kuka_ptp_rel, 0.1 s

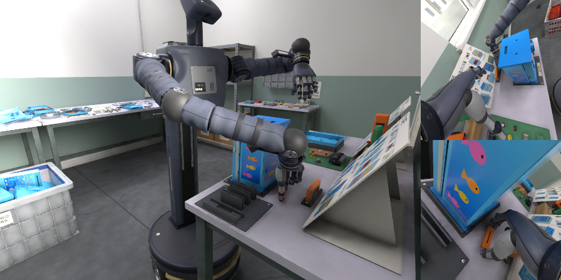R joints 72 9 -92 50 118 -72 -91, 545 15 19, 0 0 -100, -55 84 0, 54, tips 15 11 124, 24 80 125, 6 80 125, -10 40 66, -21 39 59. L joints 125 83 -109 131 101 -63 5, 401 252 288, 0 0 -100, -72 70 0, 96, tips 15 32 110, 21 -126 111, 4 -127 111, -12 -127 108, -30 -122 87. Torso joints 650. Base. Camera 914 -519 381, -79 54 -30, 57 82 -1

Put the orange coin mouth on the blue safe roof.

R: PTP_REL {A1 0.04, A2 0.02, A3 0.01, A4 0.07, A5 0.00, A6 -0.01, A7 0.06}
R: GRIP(38.3)
R: SET_thumb({thumb_x 0.5, thumb_y 3.8, thumb_z -1.0})
R: SET_index({index_x -0.4, index_y -2.1, index_z 0.0})
R: SET_middle({middle_x 0.0, middle_y -2.1, middle_z -0.2})
